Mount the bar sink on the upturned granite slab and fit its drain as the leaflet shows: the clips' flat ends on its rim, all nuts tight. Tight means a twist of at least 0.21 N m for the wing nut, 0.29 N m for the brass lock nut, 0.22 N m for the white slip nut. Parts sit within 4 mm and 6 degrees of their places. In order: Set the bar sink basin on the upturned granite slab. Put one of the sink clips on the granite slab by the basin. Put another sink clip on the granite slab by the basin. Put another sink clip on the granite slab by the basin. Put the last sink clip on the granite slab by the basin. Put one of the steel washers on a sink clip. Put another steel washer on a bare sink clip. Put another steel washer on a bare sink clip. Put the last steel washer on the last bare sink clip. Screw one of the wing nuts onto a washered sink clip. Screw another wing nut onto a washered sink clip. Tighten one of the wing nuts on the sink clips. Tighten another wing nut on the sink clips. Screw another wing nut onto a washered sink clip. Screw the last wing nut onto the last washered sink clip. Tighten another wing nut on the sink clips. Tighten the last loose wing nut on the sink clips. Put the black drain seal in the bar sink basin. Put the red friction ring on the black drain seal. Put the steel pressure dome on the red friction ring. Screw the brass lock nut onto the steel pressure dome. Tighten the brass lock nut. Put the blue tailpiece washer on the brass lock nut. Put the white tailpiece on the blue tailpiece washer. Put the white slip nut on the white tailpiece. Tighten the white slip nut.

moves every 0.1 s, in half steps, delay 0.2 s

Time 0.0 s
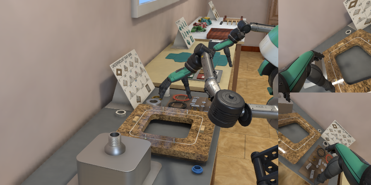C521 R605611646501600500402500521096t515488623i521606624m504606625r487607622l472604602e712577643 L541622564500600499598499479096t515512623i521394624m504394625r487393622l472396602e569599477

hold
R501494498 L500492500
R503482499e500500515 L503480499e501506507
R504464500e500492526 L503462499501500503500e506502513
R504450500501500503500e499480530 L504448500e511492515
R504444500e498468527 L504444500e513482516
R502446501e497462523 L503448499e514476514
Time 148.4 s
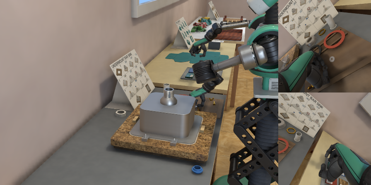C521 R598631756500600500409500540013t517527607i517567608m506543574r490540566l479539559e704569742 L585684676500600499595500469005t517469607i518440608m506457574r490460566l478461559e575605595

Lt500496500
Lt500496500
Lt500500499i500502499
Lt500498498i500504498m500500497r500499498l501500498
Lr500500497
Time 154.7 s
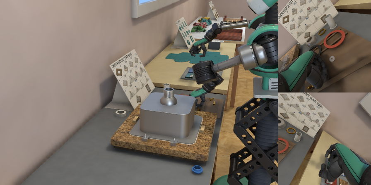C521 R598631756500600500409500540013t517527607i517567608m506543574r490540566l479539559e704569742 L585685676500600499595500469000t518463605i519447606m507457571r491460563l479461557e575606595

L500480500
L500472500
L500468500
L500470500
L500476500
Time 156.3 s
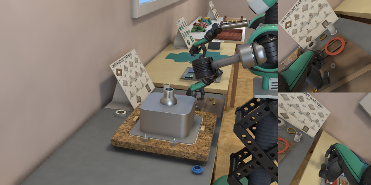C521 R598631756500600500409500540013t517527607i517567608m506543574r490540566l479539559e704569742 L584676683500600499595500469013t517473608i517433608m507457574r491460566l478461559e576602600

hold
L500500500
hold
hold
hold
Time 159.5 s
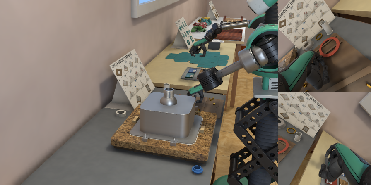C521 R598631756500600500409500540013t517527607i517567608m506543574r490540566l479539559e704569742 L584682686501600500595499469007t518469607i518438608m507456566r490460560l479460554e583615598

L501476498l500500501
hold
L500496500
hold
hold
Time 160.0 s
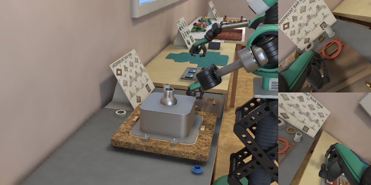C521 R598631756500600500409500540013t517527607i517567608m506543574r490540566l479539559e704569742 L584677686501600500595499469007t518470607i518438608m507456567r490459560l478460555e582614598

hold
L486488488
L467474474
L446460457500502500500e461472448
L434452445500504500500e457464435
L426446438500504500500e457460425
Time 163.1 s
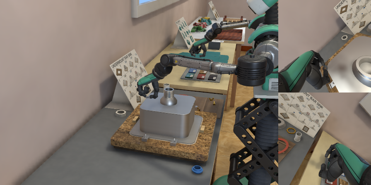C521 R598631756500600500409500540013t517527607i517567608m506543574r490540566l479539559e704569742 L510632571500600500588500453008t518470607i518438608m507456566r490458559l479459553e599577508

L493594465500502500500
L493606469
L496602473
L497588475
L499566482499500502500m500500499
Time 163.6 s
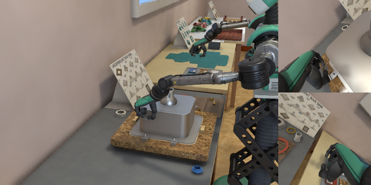C521 R598631756500600500409500540013t517527607i517567608m506543574r490540566l479539559e704569742 L508655561501600500587499451008t517470607i518438608m507455565r490458558l478459553e599581509

L498546488
L499522493
Lt499498499i500504498m500500501
Lt499499499m500501502r500500501l501501501
Lt500499499r500501502
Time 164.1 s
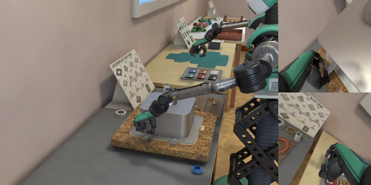C521 R597631756500600500409500540013t517527607i517567608m506543574r490540566l479539559e704569742 L508665558500600500587500451008t517470607i518438608m507455565r490458558l478459553e597584510

Lm500500502l501501502
L500500504501502498500
L504502512
L503504514501502496500
L503506508501500498500
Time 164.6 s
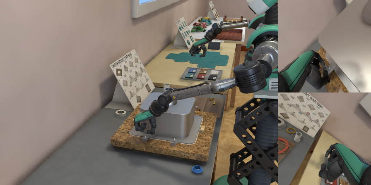C521 R598631756500600500409500540013t517527607i517567608m506543574r490540566l479539559e704569742 L508665559501600500587500451008t517470607i518438608m507456567r490459560l479460554e597584510

hold
L500502500
hold
L500500500
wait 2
L501502498
L501504498
L501506498
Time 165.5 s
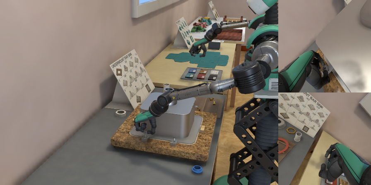C521 R598631756500600500409500540013t517527607i517567608m506543574r490540566l479539559e704569742 L508666560502600501587499450008t517470607i518438608m507456567r490459560l479460555e596584511

L500506500
L500506500e497492501
L500506500e497492501
Le497496501
L502502501
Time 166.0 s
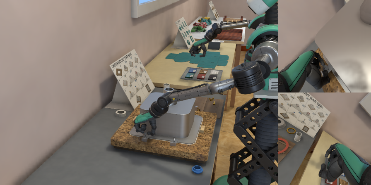C521 R598631756500600500409500540013t517527607i517567608m506543574r490540566l479539559e704569742 L508668560502600501587499451008t517470607i518438608m507456567r490459560l479460555e596584511

hold
hold
hold
L500506500
L500512500
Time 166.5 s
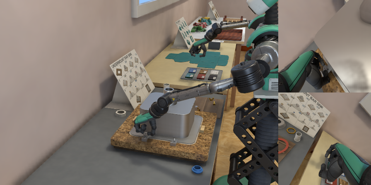C521 R598631756500600500409500540013t517527607i517567608m506543574r490540566l479539559e704569742 L508668560501600501587499451008t518470607i518438608m507456567r490459560l479460555e596584511

L500516500t499498498
L502514501
L502510501t500497499m500500499l500499499
L500506500t500499499i501503499l500500499
L500504500t500499500i500501500m500501500l501500500
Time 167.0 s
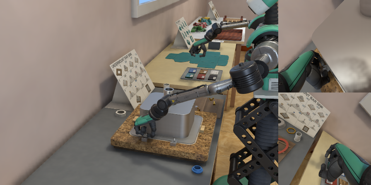C521 R597631756500600500409500540013t517527607i517567608m506543574r490540566l479539559e704569742 L508671560502600501587499450007t517469606i518438608m507456567r490459560l479460554e595585512

Lt500501500i500499500m500500501l500501501
Lt500502500
Lt500503500i500498500
Lt500503500i499496500m500500503r500500502l500500502
Lm500501505r500500503
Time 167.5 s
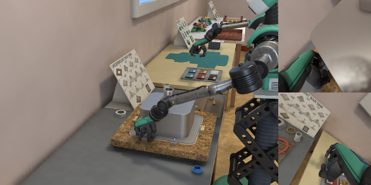C521 R598631756500600500409500540013t517527607i517567608m506543574r490540566l479539559e704569742 L508672560502600501587499451009t517470606i518437608m507456567r490459560l478460555e595585512

Lm500501505r500499503
Li500499500r500500502l500500502
L501496498m500500502r500500502
L501492498
L500486500r500500502l501500501
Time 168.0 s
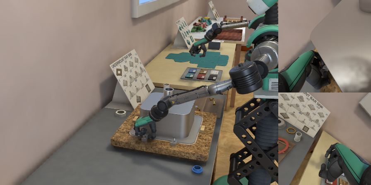C521 R598631756500600500409500540013t517527607i517567608m506543574r490540566l479539559e704569742 L508672560502600501587499451013t517473606i517433608m507457573r490459563l478460557e595585512

L500482500r500501501l501500501
L500472500r500501501
L500464500l500500501
L499456497
L497456492
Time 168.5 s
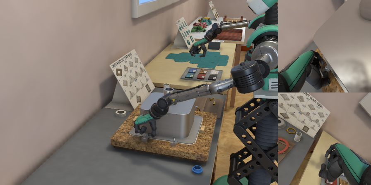C521 R597631756500600500409500540013t517527607i517567608m506543574r490540566l479539559e704569742 L508667560501600501587499451013t517473606i517433608m507457574r490460566l479460559e596583511

L499470493
hold
hold
hold
hold
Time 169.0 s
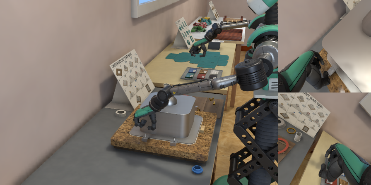C521 R598631756500600500409500540013t517527607i517567608m506543574r490540566l479539559e704569742 L508660559501600501587499450013t517473606i517433608m507457574r490460566l479461559e598582510

L502476505
L507450509502502501500
L509420515502504501500
L513404520500508500500
L517396528500510500500
L523400535500512500500
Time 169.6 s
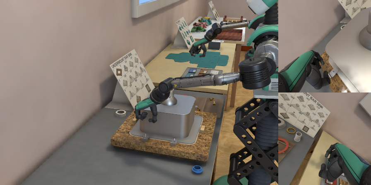C521 R598631756500600500409500540013t517527607i517567608m506543574r490540566l479539559e704569742 L510647561501600501586500448013t517473606i517433608m507457574r490460566l479461559e601578507

L531412551501516498500
L542422567501522498500
L550430580500526500500
L554436584498528499500
L555444589500530500500
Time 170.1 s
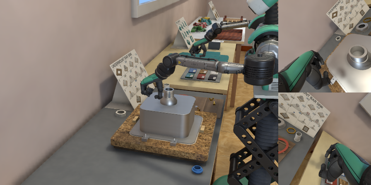C521 R598631756500600500409500540013t517527607i517567608m506543574r490540566l479539559e704569742 L518625575501600501576500436013t517473606i517433608m507457574r490460566l479461559e602575506

L557454590501530498500
L559472595501532498500
L562490598501534498500e466498521
L564508599500534500500e464502524
L561518596500532500500
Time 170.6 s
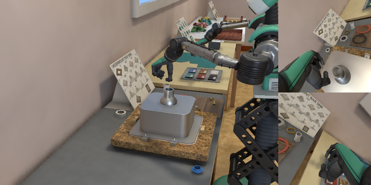C521 R598631756500600500409500540013t517527607i517567608m506543574r490540566l479539559e704569742 L533616598501600500557499418013t517473606i517433608m507457574r490460566l479461559e596576511

L560540591500530500500
L557554590500530500500
L556562587502530501500
L556564587502528501500
L554566584502528501500e458528552
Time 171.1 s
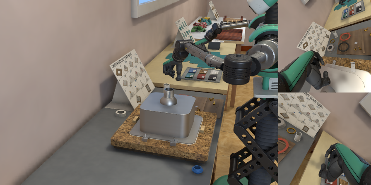C521 R598631756500600500409500540013t517527607i517567608m506543574r490540566l479539559e704569742 L548626621501600499532499405013t517473606i517433608m507457574r490460566l479461559e585580520

L554570584500528500500
L551572581500528500500
L553574582502526501500
L552574579502526501500
L552574579502526501500
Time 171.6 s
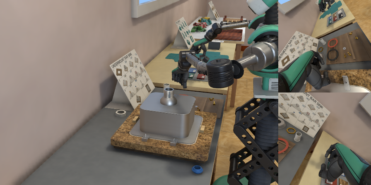C521 R597631756500600500409500540013t517527607i517567608m506543574r490540566l479539559e704569742 L561643642501600499509499400013t517473606i517433608m507457574r490460566l479461559e575589535

L551574581502528501500e478540582
L551576581502528501500
L551576581499526502500
L550574578499526502500
L545568570502524501500
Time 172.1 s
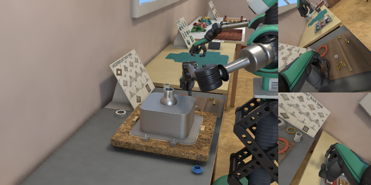C521 R598631756500600500409500540013t517527607i517567608m506543574r490540566l479539559e704569742 L574662662501600499485499401013t517473606i517433608m507457574r490460566l479461559e570600556

L538560561502520501500
L528546544502514501500
L519532529502510501500
L507516514
hold
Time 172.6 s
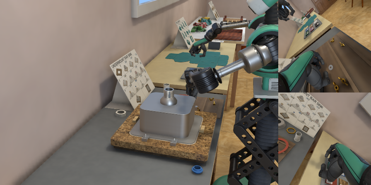C521 R598631756500600500409500540013t517527607i517567608m506543574r490540566l479539559e704569742 L583676676500600499470500405013t517473606i517433608m507457574r490460566l479461559e572608572

hold
hold
hold
L504514500
L509526499499500502500
L509536499e506508511
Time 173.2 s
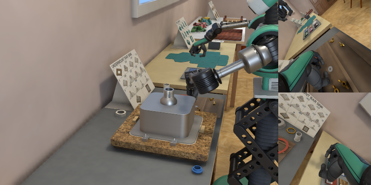C521 R598631756500600500409500540013t517527607i517567608m506543574r490540566l479539559e704569742 L584677676500600500469500405013t517473606i517433608m507457574r490460566l479461559e573609573

L504534500
L500530500
L500522500
L500510500
hold
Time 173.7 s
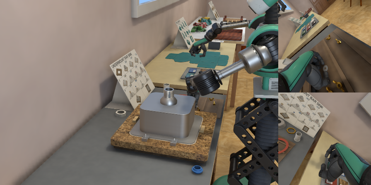C521 R598631756500600500409500540013t517527607i517567608m506543574r490540566l479539559e704569742 L585685676500600500469500405013t517473606i517433608m507457574r490460566l479461559e574611574

L501502498
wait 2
Li499499501
L500502500t500497500i500502501
Lt500495500i500504501
hold
L499502497498500499500i500505500
Lt500498500i500505500
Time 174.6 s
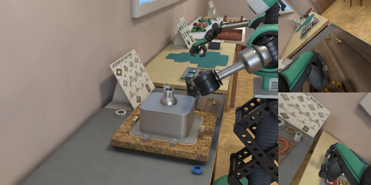C521 R598631756500600500409500540013t517527607i517567608m506543574r490540566l479539559e704569742 L585685677500600500469500405007t517469606i518437607m507457574r490460566l479461559e574611575

Lt500501499i500501499
Lt501498498i501502498m500500497r500500497l500500498
Ll501500497
L500500500t501496499i501504500m500500497r500500497
L500498500m500500497r500500497l501499498
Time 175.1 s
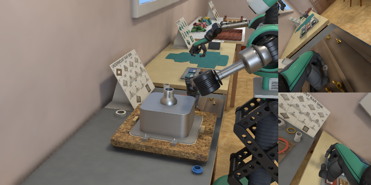C521 R598631756500600500409500540013t517527607i517567608m506543574r490540566l479539559e704569742 L585685677500600499469499405007t517469606i518438607m507457572r490460563l479460558e574611575

L502494501i500504499m500500497l500500498
L500488500m500500497r500500497l500500498
L500480500
L500472500t500497498m500500497r500499498l500499498
L500468500t500499499i500502499m500499498
